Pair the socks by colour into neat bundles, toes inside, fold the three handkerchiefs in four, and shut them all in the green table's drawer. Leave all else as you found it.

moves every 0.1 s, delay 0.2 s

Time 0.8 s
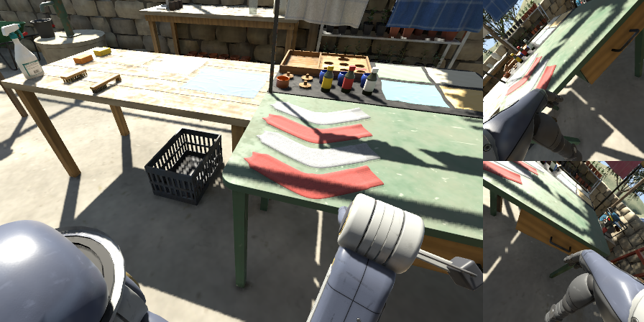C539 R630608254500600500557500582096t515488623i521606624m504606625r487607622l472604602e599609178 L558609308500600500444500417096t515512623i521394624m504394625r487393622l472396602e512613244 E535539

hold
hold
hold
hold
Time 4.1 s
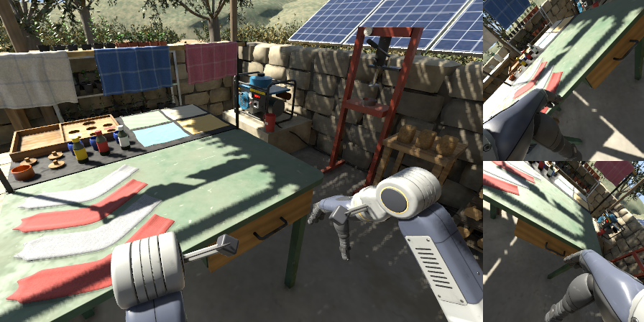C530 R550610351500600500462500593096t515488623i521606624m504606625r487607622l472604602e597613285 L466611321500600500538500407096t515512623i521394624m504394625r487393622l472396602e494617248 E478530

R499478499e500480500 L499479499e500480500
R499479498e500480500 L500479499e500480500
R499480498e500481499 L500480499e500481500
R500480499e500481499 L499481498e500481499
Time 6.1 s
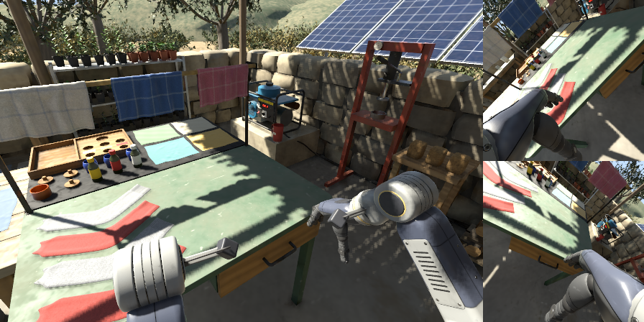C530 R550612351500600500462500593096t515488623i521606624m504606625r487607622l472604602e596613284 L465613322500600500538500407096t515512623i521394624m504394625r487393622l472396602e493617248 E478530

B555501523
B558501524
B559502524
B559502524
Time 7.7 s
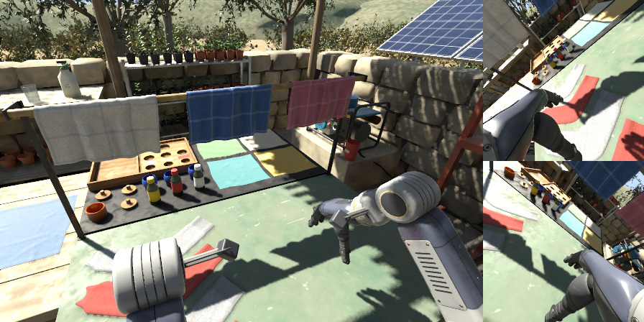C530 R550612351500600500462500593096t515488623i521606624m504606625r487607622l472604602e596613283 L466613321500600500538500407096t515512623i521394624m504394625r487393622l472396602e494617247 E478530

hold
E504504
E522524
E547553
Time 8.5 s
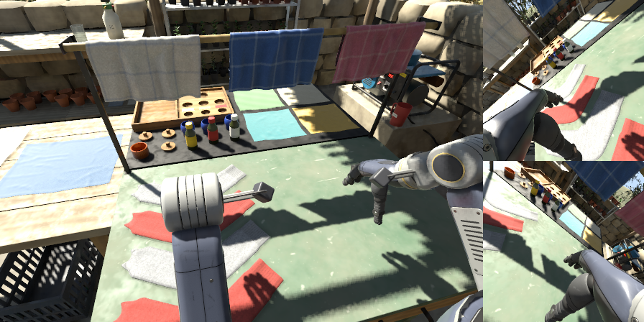C546 R579606337500600500486500599096t515488623i521606624m504606625r487607622l472604602e607607260 L490607329500600500514500401096t515512623i521394624m504394625r487393622l472396602e498611250 E492546

hold
hold
hold
hold
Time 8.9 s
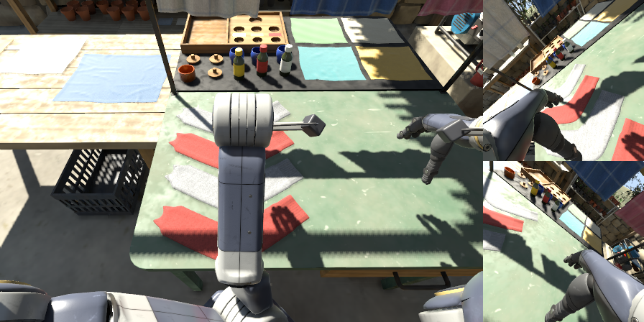C555 R592603328500600500500500600096t515488623i521606624m504606625r487607622l472604602e610604248 L503604331500600500501500400096t515512623i521394624m504394625r487393622l472396602e501608252 E500555

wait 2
R487499496500497500500t500506501i500494501m500493500r500493500l500495503 L491500494500502500500t500494501i500506501m500507500r500507500l500505503
R475499494500494500500t500512501i500488501m500488500r500488500l500491505 L482500490500505500500t500489501i500512501m500512500r500512500l500509505
R468500493500493500500t500512501i500487501m500488500r500488500 L477500487500506500500t500488501i500513501m500512500r500512500
R464501492500492500500t500513500i500488500m500488500r500488500l501490504 L475501486500506500500t500487500i500512500m500512500r500512500l501510504
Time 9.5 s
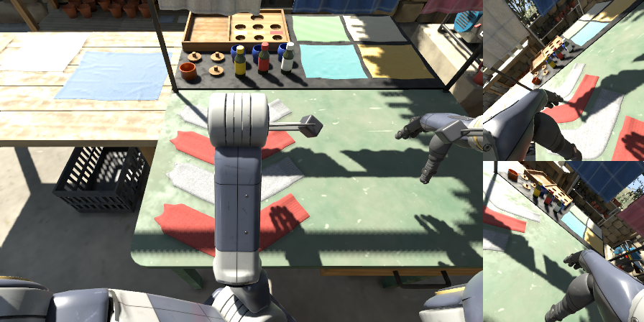C555 R587603326500600500495500600091t515494624i521599626m504600625r488600622l472600605e609605248 L499604329500600500497500400091t515506624i521401626m504400625r488400622l472400605e500610252 E500555

R462502491500491500500t500512500i500489500m500488500r500488500l501490503 L473503486500507500500t500488500i500511500m500512500r500512500l501510503
R460503491500491500500t500512500i500489500m500488500r500488500l501491502e497503508 L472504485500508500500t500488500i500511500m500512500r500512500l501509502e493506500
R459504491500491500500t500513500i500489500m500488500r500488500l500487501e497502509 L471505484500508500500t500487500i500511500m500512500r500512500l500513501e499501496
R458505490500490500500t500504500i500499500m500499500r500495500l500494500e495504511 L471506483500508500500t500496500i500501500m500501500r500505500l500506500e505496493
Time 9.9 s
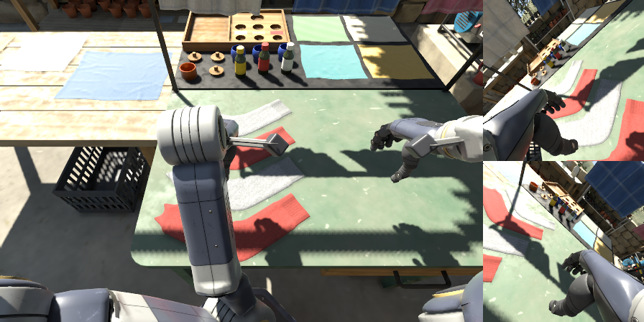C555 R571604323500600500482500598060t515509624i521584626m504585625r488585622l473587609e608607252 L488606323500600500486500401061t515491624i521416626m504415625r488415622l473413609e496613252 E500555

R458507490500490500500t501514498i500494499m500497499r500495500l500495500e493506512 L471508483500508500500t501485498i500506499m500503499r500505500l500505500e509492494
R459509491500491500500t500502500i500496500m500496500r500497500l500498500e492506512 L472510484500508500500t500498500i500504500m500504500r500503500l500502500e510490496
R462511492500491500500t500502500m500495500e491507511 L473512486500507500500t500498500m500505500e511489499
R464512492500491501500t500500501i500499500m500500501e491507509 L475513486500506500500t499500500i500501500m500500501e505495503
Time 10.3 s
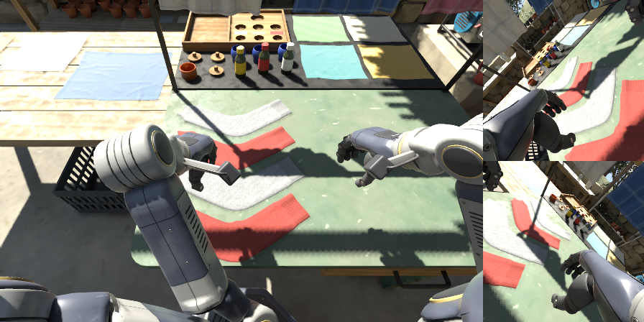C555 R555607319500600500470500595045t515520624i521578625m504580625r488578622l473580609e606608256 L477609317500600500475500403044t516480624i521422625m504420625r488422622l473420609e498612249 E500555

R467513492500492501500t501514498i500493499m500498500e490508507 L477514487500506500500t501486498i500507499m500502500e497504505
R470514493501493500500t500499500i500500499m500499500e489508505 L479515489500506501500t500501500i500500499m500501500e492508504
R473515494501494500500i500501500e489509501 L481516490500505501500i500499501e491509500
R477516494500495500500 L485517491499504500500i500496501e491508496
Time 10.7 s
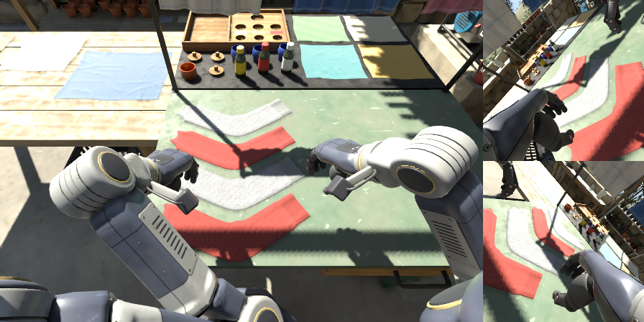C555 R540613316500600500458500591034t516526624i521572625m504577625r488576622l473578610e602611260 L467615312500600501466501406034t516474623i521428625m504423625r488424622l473422609e500610250 E500555

R482517495500496500500 L488517493e493507493
R486517497500497500500 L491517495500502500500e496505490
R490517497500498500500 L495517496
R494517497 L497517498
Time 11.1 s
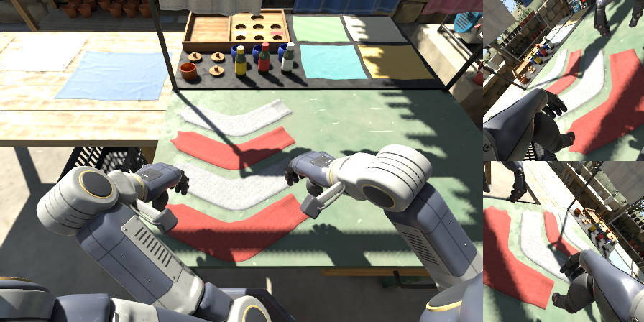C555 R531621314500600500451500587042t515519624i521575625m504576625r488576622l473578610e598615259 L461623309500600500461500408042t515481624i521425626m504424625r488424622l473422609e497614248 E500555

R497517498 L498517498
R498518499 L499518499
R499520499 L499519499
R499522499 L500519499
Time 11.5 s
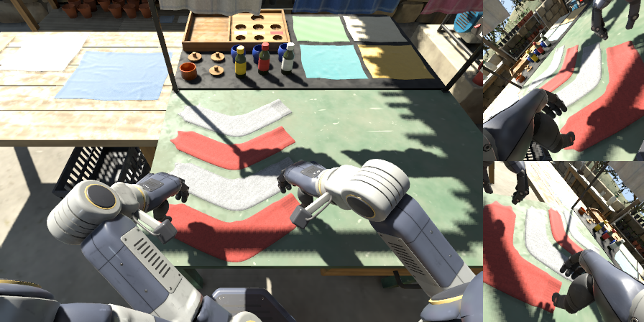C555 R529629314500600500450500587042t515518624i521575625m504576625r488576622l473578610e595618253 L460631308500600500460500408042t515482624i521425626m504424625r488424622l473422609e497614242 E500555

R500521500 L500517499e510489496
R500517499 L499514499e514486502
R500510499 L499508499e509491503
Le503497501
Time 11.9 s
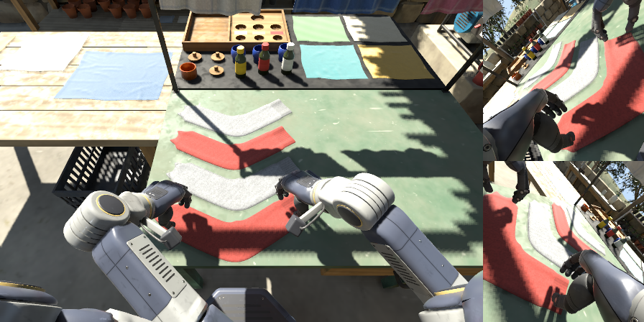C555 R529639314500600500450500587042t515518624i521575625m504576625r488576622l473578610e596618245 L460639308500600500460500408042t515482624i521425626m504424625r488424622l473422609e501609238 E500555

R499500499500499500500
R499499499
hold
hold
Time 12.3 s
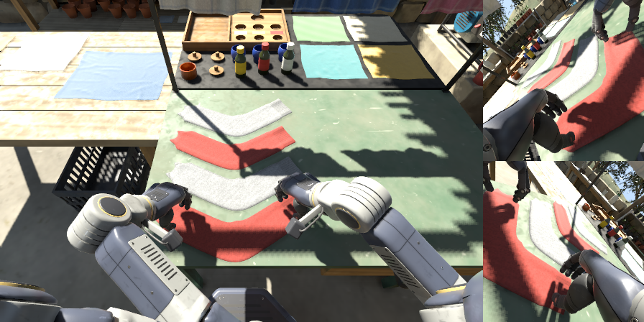C555 R529640314500600500449500586042t515518624i521575625m504576625r488576622l473578610e597618244 L460640308500600500460500408042t515482624i521425626m504424625r488424622l473422610e502608238 E500555

hold
R499499499
hold
R498499499
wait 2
R500499499
R500500499 L499501499
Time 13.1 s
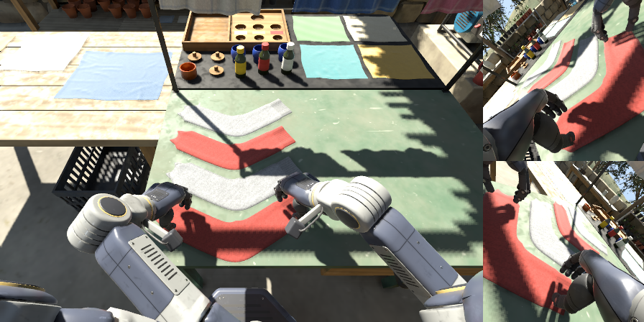C555 R528640314500600500449500586042t515518624i521575625m504576625r488576622l473578610e597618245 L460640308500600500460500408042t515482624i521425626m504424625r488424622l473422609e502608238 E500555

R500503499 L499503499
R499505499 L499505499
R499506499 L500506499e505494502
R499507499 L500507499e507491504
R500508499 L499507499e507491505
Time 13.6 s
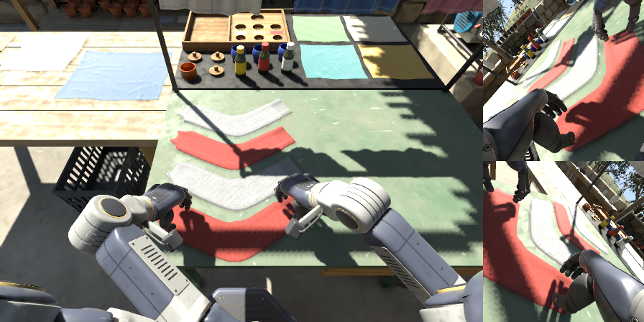C555 R528641314500600500449500586042t515518624i521575625m504576625r488576622l473578610e597617244 L460642308500600500460500408042t515482624i521425626m504424625r488424622l473422609e503607238 E500555

R499507499 L499507499e505494503
R499507499 L499507499e502497501
R500506499 L499507499
R500505499 L500506499
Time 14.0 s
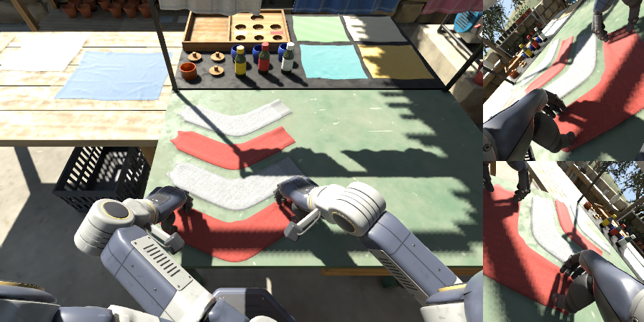C555 R528645314500600500449500586042t515518624i521575625m504576625r488576622l473578610e598617242 L460645308500600500460500408042t515482624i521425626m504424625r488424622l473422609e505604239 E500555

R499503499 L500503499
hold
R499501499 L499502499
hold
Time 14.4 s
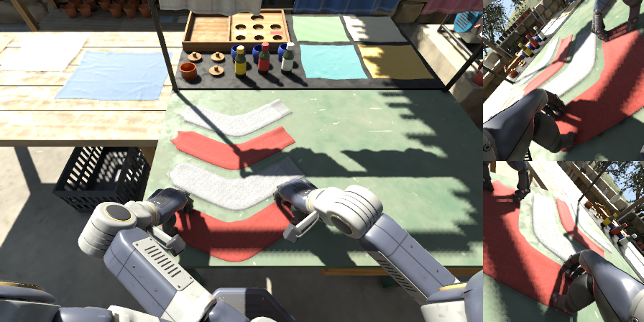C555 R529647314500600500450500586042t515518624i521575625m504576625r488576622l473578610e598617242 L460647308500600500460500408042t515482624i521425626m504425625r488424622l473422609e505604239 E500555

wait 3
Rt500505500i500496500m500495500r500495500l500497500 Lt500495500i500506500m500505500r500505500l500504500
hold
Ri500496500m500495500r500495500l500497500 Lm500505500r500505500
Rt500504500i500496500m500495500r500495500l500496500 Lt500496500i500506500m500505500r500505500l500504500
Rt500504500i500496500m500495500r500495500l500496500 Li500506500m500505500r500505500l500504500
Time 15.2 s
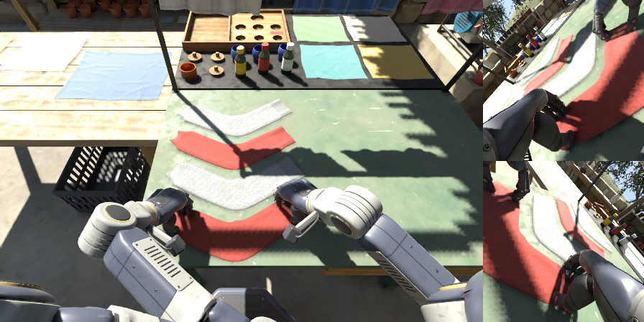C555 R528647314500600500450500586034t515522624i521571625m504571625r488571622l473575610e598617242 L460647308500600501460501408034t515478624i521429626m504429625r488429622l473426609e505604239 E500555

Rt500504500i500496500m500495500r500495500l500496500 Lt500497500i500506500r500505500l500504500
Rt500504500i500496500m500495500r500495500l500496500 L499502499t500496500i500507499m500505500r500505500l500505500
Rt500504500i500496500m500496500r500495500l500495500 Lt500496500i500507499m500504500r500505500l500505500
Rt500505500i500496500m500495500r500495500l500495500 Lt500496500i500506500m500504500r500505500l500505500
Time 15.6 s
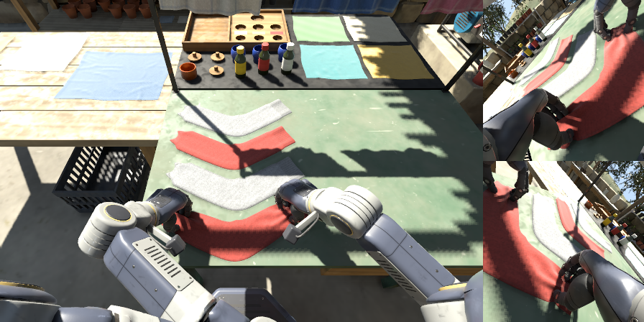C555 R528647314500600500450500586026t515525624i521567625m504565625r488565622l472570610e598617242 L460647308500600501460501408025t515475624i521435626m504434625r488435622l472430610e505604239 E500555

Rt500505500i500496500m500495500r500495500l500494500 Lt500496500i500504500m500504500r500505500l500506500
Rt500505500i500496500m500495500r500495500l500494500 Lt500495500i500504500m500504500r500505500l500506500
Rt500505500i500496500m500495500r500494500l500494500 Lt500495500i500506500m500504500r500505500l500506500
Rt500505500i500495500m500495500r500494500l500494500 Lt500495500m500504500r500505500l500506500
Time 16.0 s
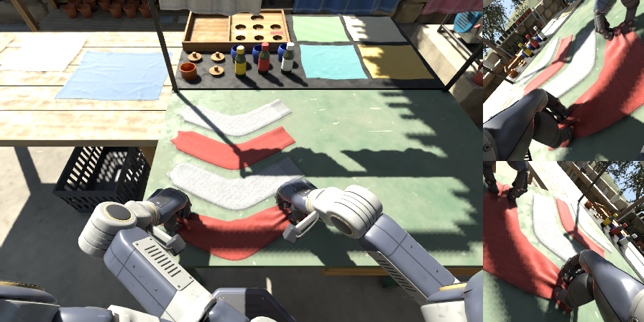C555 R528647314500600500450500586016t515530625i521562625m504559625r488559622l472563610e598617242 L460647308500600500460500408015t515471624i521441625m504440625r488441622l472438610e505604239 E500555

Rt500506500i500495500m500495500r500494500l500494500 Lt500495500i500506500m500504501r500505500l500506500
Rt500506500i500495500m500495500r500494500l500494500 Lt500495500i500506499m500504500r500505500l500506500
Rt500506500i500495500m500495500r500494500l500494500 Lt500495500i500506499m500505500r500506500l500506500
Rt500507500i500495500m500495500l500494500 Lt500494500i500506499m500505500r500506500l501506500
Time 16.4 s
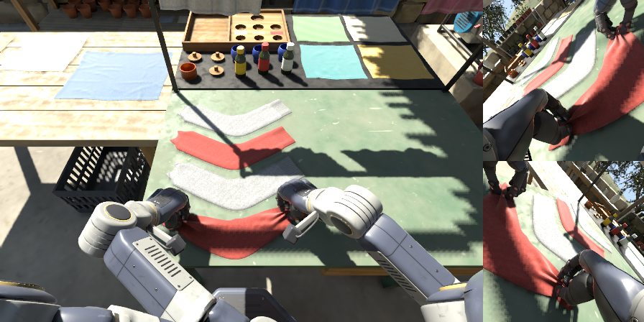C555 R528647314500600500450500586006t515535625i521557626m504554625r488552622l472556610e598617242 L460647308500600500460500408005t515465625i521447626m504445625r488447622l472445610e505604239 E500555

Rt500508499i500494500m500495500l501495499 Lt500494500m500504500
Rt500507499i500493499m500495499 Lt500493499m500505500
Rt500504499i500492498 Lt500495499m500501500
Rt501519494i499490496m500495497 Lt502482494i499510496m500504498
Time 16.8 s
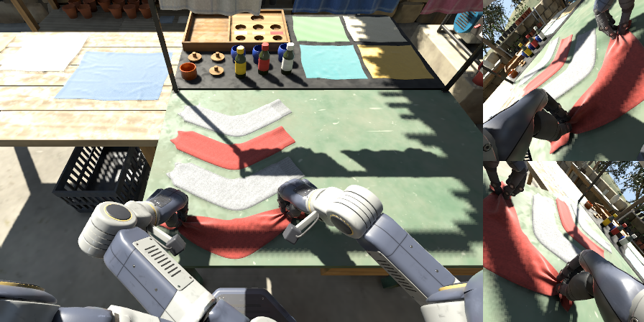C555 R528646314500600500450500586000t515537626i521553627m504550626r488548622l473550609e598617242 L460647308500600500460500408000t515464626i521450626m504449626r488453622l473451610e505604240 E500555

Rt503532486i498484493m501491495 Lt503469487i498517493m500507496
Rt505542479i498479490m501489494 Lt505461480i497521490m501510495
Lt505461480i497521490m501509495
hold
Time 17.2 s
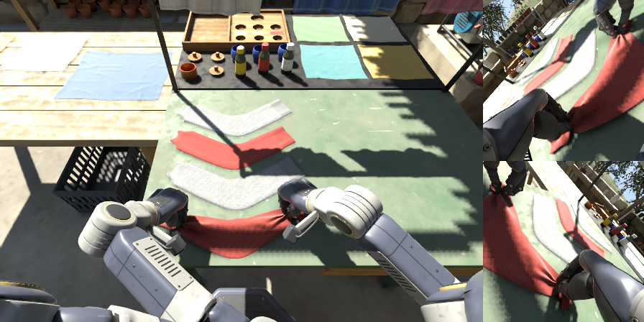C555 R528646314500600500449500586000t514538625i518552626m503550626r488548622l473549609e598617242 L460647308500600500460500408000t514462625i521450625m504451625r488453622l473451610e505604240 E500555

hold
hold
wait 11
R499496500 L499496500
R499489500 L499489499
